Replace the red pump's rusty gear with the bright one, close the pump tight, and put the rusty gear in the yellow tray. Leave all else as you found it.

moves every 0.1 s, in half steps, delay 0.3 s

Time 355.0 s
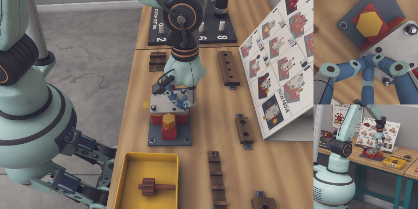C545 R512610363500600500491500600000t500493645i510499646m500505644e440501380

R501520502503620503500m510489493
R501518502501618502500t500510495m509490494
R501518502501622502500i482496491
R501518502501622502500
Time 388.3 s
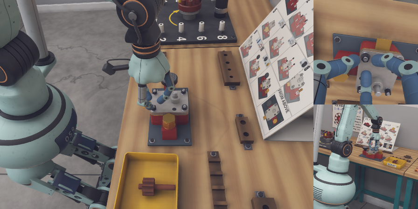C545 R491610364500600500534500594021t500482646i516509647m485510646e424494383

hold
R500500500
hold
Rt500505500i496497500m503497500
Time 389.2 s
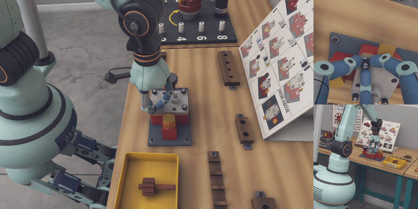C545 R491612364500600500531500595013t500486647i512507647m487507646e426495382

Rt500507497i493495496m507496496
Rt500513493i486492490m514492491
R500500500500502500500t500516491i481489487m518489488
R500500500500518500500
R500500500500534500500
R500500500500542500500
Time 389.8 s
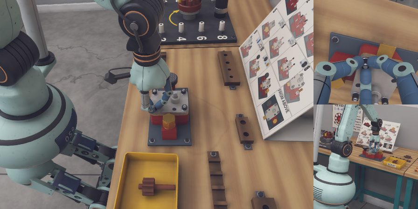C545 R491612364500600500532500595008t500488646i510506646m489506646e426495382

R500498500500544500500
R500498500500544500500
R500500500500544500500
R500500500500544500500i481492488m515487489
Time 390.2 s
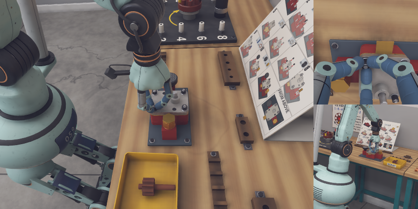C545 R491612364500600500558500582007t500488646i510504646m490507646e426495382

R500498500500544500500
R500498500500544500500
R500500500500542500500i479493487m514486489
R500500500500530500500
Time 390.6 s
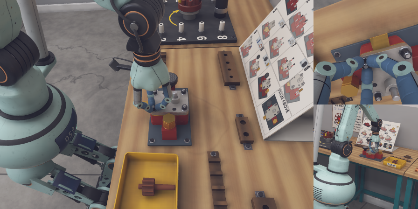C545 R491612364500600500581500558007t500488646i511504646m491508646e426495383

R500498500500520500500
R500498500500516500500
R500500500500514500500i479494487m513485489
R500500500500514500500
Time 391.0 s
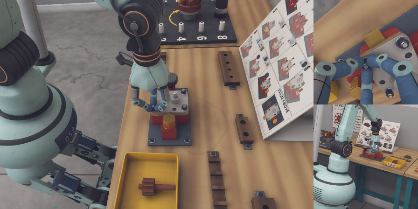C545 R491612364500600500593500537007t500488646i511504646m491508646e426495383

R500500500500498500500
hold
Ri478495487m512484489
hold
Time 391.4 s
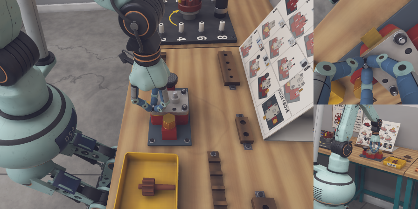C545 R491612364500600500595500533007t500488646i511504646m491507646e426495383

hold
Rt501511494i484494491m512490492
Rt500504498i493498497m504495497
Rt500499500i501500500m499500500
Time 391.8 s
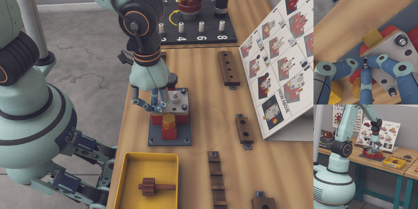C545 R491612364500600500594500533007t500488646i511505646m490506646e426495383

Rt500497500i502502500m497501500
Rt500496500i504502500m496502500
hold
Rt500498500i502502500
Rt500498500i501502500m498500500
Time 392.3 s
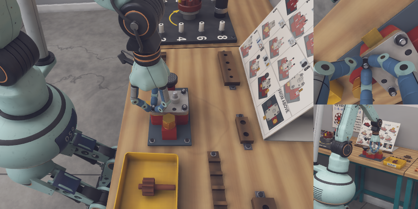C545 R491612364500600500594500533015t500484646i514506646m487508646e426495383

R500498500
R500482500
R500466500i501501500
R500472500m499500500
Ri500501500
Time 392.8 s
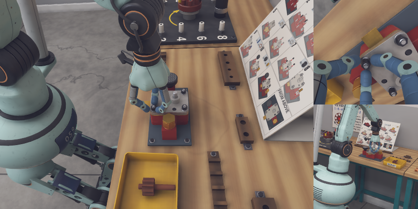C545 R491612364500600500594500533019t500482646i516508646m485509646e425494383

hold
hold
R504480505500462500500
R512460508500424500500
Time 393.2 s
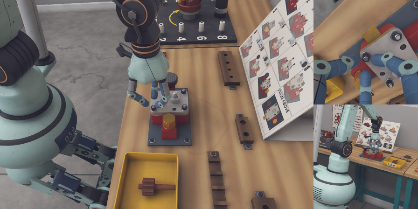C545 R491607364500600500595500533020t500482646i516509646m484509646e423494383

R529466520500404500500
R548484533500396500500
R561494540500390500500
R565500542500388500500
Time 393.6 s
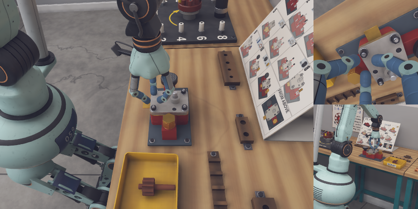C545 R493602366500600500576500565020t500482646i516509646m484509646e422493384

R558506540500392500500
R552514535500392497500
R533526522500406497500
R513534510500426500500
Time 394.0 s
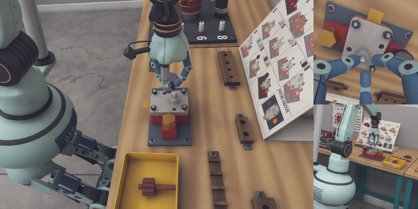C545 R506601374499600500503500600020t500482646i516509646m484509646e432497384

R505524503500458500500
hold
hold
hold
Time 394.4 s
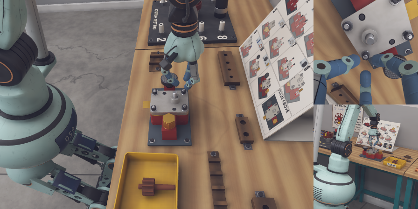C545 R513607379499600500443500582020t500482646i516509646m484509646e438500384

R498508501502538499500
R498518501502570499500
R497524500500562500500
R500524500500540500500
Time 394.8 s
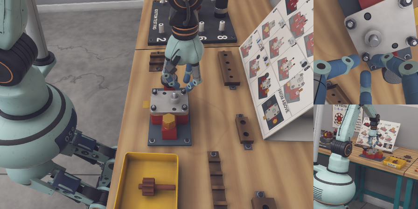C545 R513607379500600500444500583020t500482646i516509646m484509646e438500384

R500514500500518500500
R500504500500506500500
R500500500
hold
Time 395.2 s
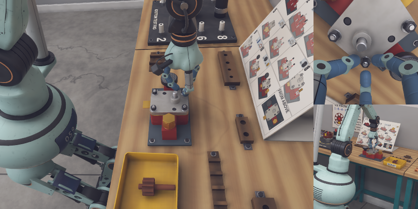C545 R512612379500600500481500598020t500482646i516509646m484509646e440501384

Rt500504500i496497500m503498500
hold
Rt500504500i496497500m503498500
Rt500504500i495498500m504498500
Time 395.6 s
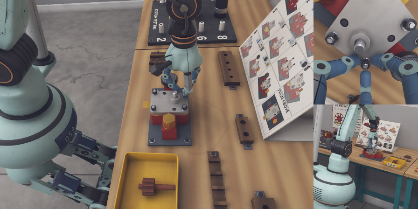C545 R512612379500600500482500598019t500483646i515509647m485509646e440501384

Rt500504500i495498500
Rt500499500i498499500m500501500
Rt500505497i493496495m506496496
Rt500511494i486492491m514492492
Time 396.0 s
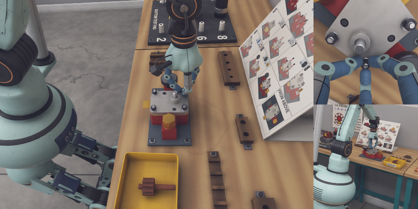C545 R512612379501600500482500598010t500487647i511506647m488507647e440501384

R500500500500502500500
R500500500500516500500i488493492m512493493
R500500500500530500500i487493492
R500500500500536500500
R500500500500538500500t500510495i486493492m512492493
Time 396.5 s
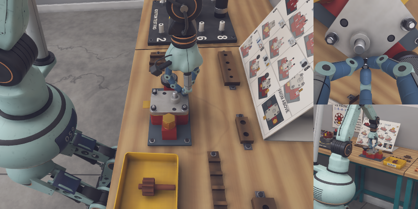C545 R512612379501600500491500600008t500488646i510505646m489507646e440501384

R500500500500538500500m512491492
R500500500500536500500t500511494i485493491
R500500500500522500500
Ri484493490m512490492
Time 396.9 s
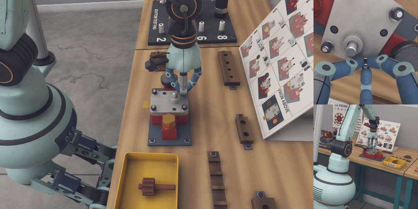C545 R512612379501600500515500599008t500488646i510505646m490507646e440501384

Rt500513493i482492489m514489490
Rt500514493i481492488m515488490
Rt500510495i485494492m511491493
Rt500503499i495498498m504497498
Rt500499500i501500500m499501500
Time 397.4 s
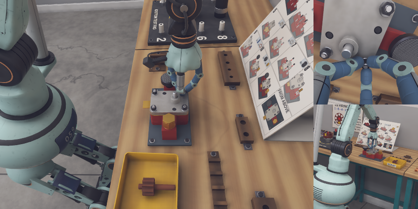C545 R512612379501600500525500597008t500488646i511505646m490507646e440501384

Rt500497500i503502500m497502500
Rt500496500i503502500m497502500
hold
Ri503502500m498500500
Rt500499500i502502500
R500496500t500499500m498500501
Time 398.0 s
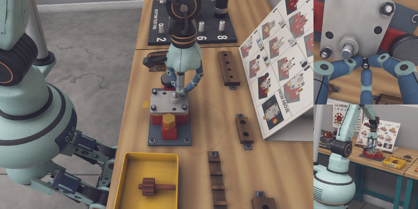C545 R512612379501600500525500597015t500484646i514506647m487509646e440501384

R500480500t500499500i501502500
R500466500
R497474500
hold
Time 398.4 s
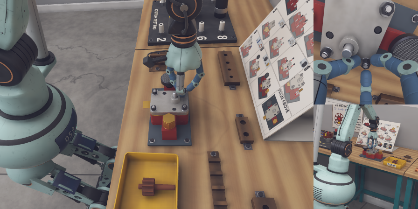C545 R512611379501600500525500597019t500482646i516508647m485509646e439500384

hold
hold
R503504500500462500500
R503506500500424500500
R502506499500412500500
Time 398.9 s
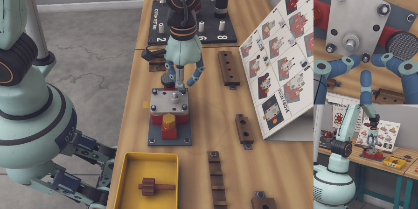C545 R512607379501600500525500597020t500482646i516509646m485509647e437499384

R500508500500410500500
R500508500500408500500
R500510500500414500500
R500516500500432500500
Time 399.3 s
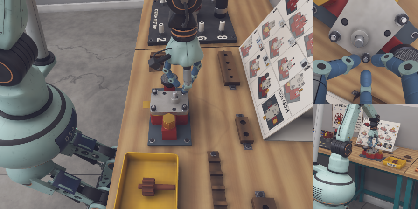C545 R513609379500600500463500593020t500482646i516509646m485509647e438500384

R501520502500454500500
R501512502499476498500
R500504500
hold
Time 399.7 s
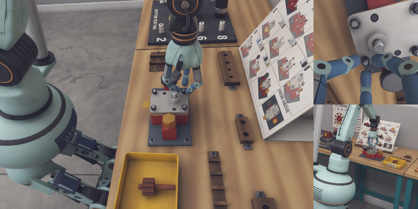C545 R513612379500600501422499562020t500482646i516509646m485509647e440501384

hold
Rt500504500i496497500m504497500
hold
Rt500504500m505497500
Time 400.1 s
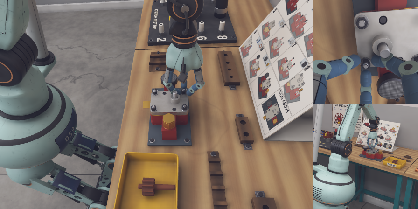C545 R513612379500600500420500560020t500482646i516509646m485509647e440501384

Rt500504500i496497500m505497500
Rt500504500i496498500m503499500
Rt500502499i497498498m504498498
Rt500507496i490494494m511494493
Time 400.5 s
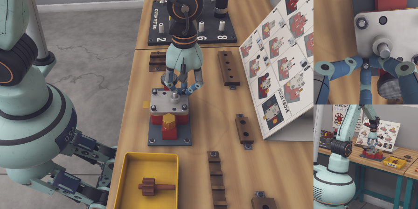C545 R513612379500600500420500560010t500487647i512507647m489507648e440501384

Rt500512493i483491489m518490488
R500500500500502500500t500514492i481490488m519489487
R500500500500520500500i482490488
R500498500501538502500
R500498500501546502500
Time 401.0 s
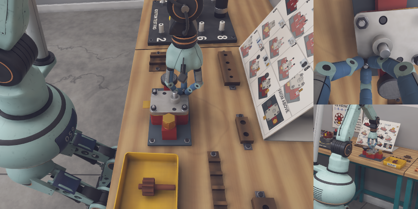C545 R513613379500600500420500560008t500488646i511506646m490506646e440501384

R500498500500546500500t500509496i486495493m511491493
R500498500500546500500m511490493
R499498498500548500500t500510495i484496491m511488492
R499500498500548500500t500512494i481495490m513487491
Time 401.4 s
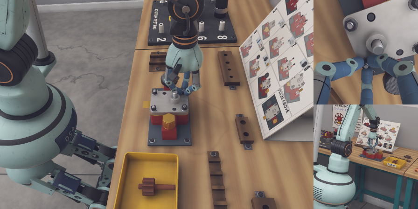C545 R513613379500600501443500582008t500488646i512504646m492508646e440501384

R500500500500544500500t500513493i480495489m515486489
R500500500500534500500t500514492i479495488m515484488
R500500500500488500500
Ri478497488m513482488
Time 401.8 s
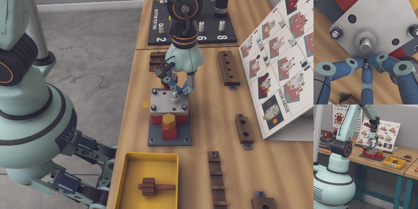C545 R513613379500600500476500597009t500488646i512503646m492509646e440501384

hold
hold
hold
Rt500509496i486496493m510490493
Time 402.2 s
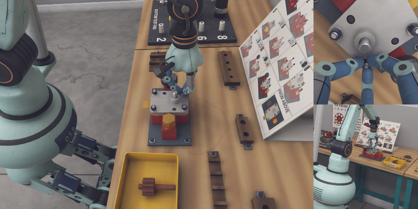C545 R513613379500600500470500595008t500488646i512504646m492508646e440501384

Rt500502499i496499499m502497499
Rt500498500i501501500m499501500
Rt500497500i503502500m497501500
Rt500496499i503503499m496502499
Rt500497500m497501500
Rm496501500
Ri501502500m497500500
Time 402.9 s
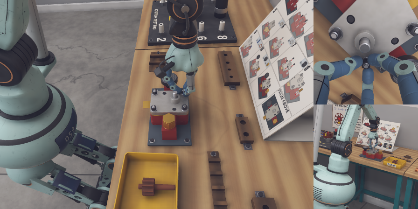C545 R513613379500600500471500596014t500485646i515505646m490510647e440501384

R500494500t500499500i500502501m497499500
R500476500i500502501
R500466500
R500478500
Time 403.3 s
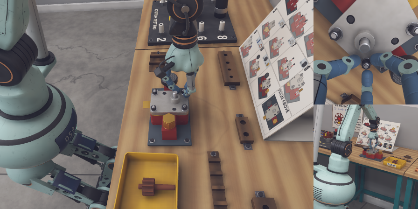C545 R513612379500600500471500596020t500482646i516508646m485510646e440501384

hold
hold
hold
R498474501t500491500i507505500m492504500
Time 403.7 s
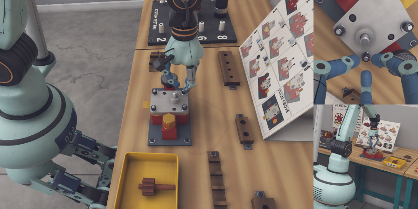C545 R513607379500600500471500596021t500482646i516509647m485510646e438500384

R496446501t500479500i517511500m482510500
R483422498t500469500i527516500m473515500
R469414497t500465500i532518500m468518500
R449418495t500463500i534519499m466519500
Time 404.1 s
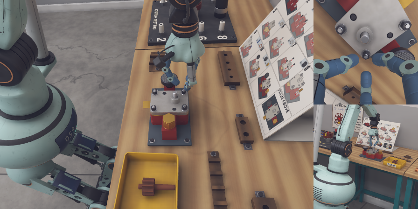C545 R512602379500600500471500596037t500472646i522513647m478513647e435498384

R432426493t500468500i530517499m470517499
R421436492
R416440491t500490499
R420448493
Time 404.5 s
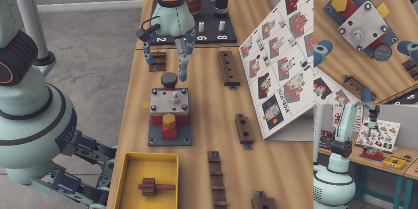C545 R502584378501600500471500596128t500427647i562535648m438536648e419493385

R428454494t500499500
R445464493t500501500
R462476495
R480488498
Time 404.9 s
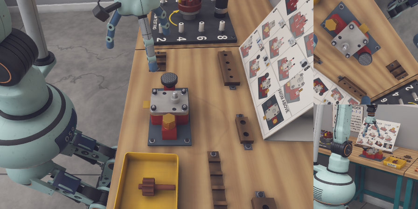C545 R483571376501600500471500596142t500417647i571541647m430541646e400490388

R494496499
hold
hold
hold
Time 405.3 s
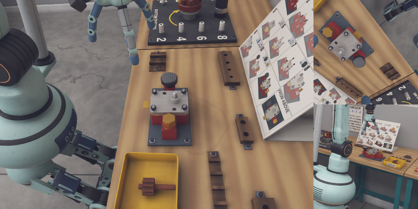C545 R479568375501600500471500596142t500418647i571541647m430541646e394490389

hold
hold
hold
hold
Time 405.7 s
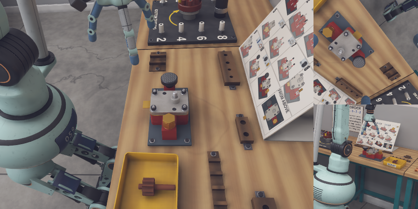C545 R479568375500600500471500596142t500418646i571541647m430541646e395490389

hold
hold
hold
hold
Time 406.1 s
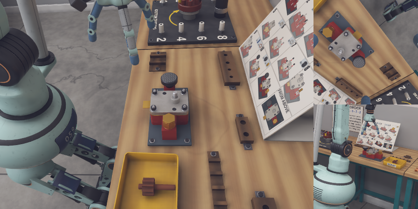C545 R480568375500600500471500596142t500418646i571541647m430541646e395490389

done
